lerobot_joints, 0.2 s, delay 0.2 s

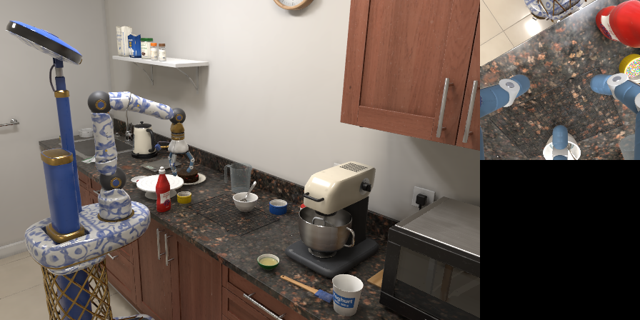R joints 13 -10 -9 120 -2 70 -52, 327 -114 245, -1 0 -100, 85 52 -1, 70, tips 0 -43 146, 37 22 146, -37 21 146. Torso joints 576. Base. Camera -677 -1615 871, 65 70 -31, 74 -67 1
{"j1.pos": 12.6, "j2.pos": -10.3, "j3.pos": -8.8, "j4.pos": 120.4, "j5.pos": -2.0, "j6.pos": 70.3, "j7.pos": -52.1, "grip.pos": 49, "thumb_x.pos": 0.0, "thumb_y.pos": -42.8, "thumb_z.pos": 145.7, "index_x.pos": 37.2, "index_y.pos": 21.6, "index_z.pos": 145.6, "middle_x.pos": -36.8, "middle_y.pos": 21.5, "middle_z.pos": 145.5, "t1.pos": 575.5, "forward.pos": 0.0, "left.pos": 0.0, "turn_left.pos": 0.0}

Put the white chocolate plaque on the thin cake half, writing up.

{"j1.pos": 12.6, "j2.pos": -10.3, "j3.pos": -8.9, "j4.pos": 120.4, "j5.pos": -2.0, "j6.pos": 70.3, "j7.pos": -52.1, "grip.pos": 49, "thumb_x.pos": 0.0, "thumb_y.pos": -43.0, "thumb_z.pos": 145.8, "index_x.pos": 37.1, "index_y.pos": 21.7, "index_z.pos": 146.1, "middle_x.pos": -36.7, "middle_y.pos": 21.7, "middle_z.pos": 145.7, "t1.pos": 575.5, "forward.pos": 1.4, "left.pos": -75.2, "turn_left.pos": 0.0}
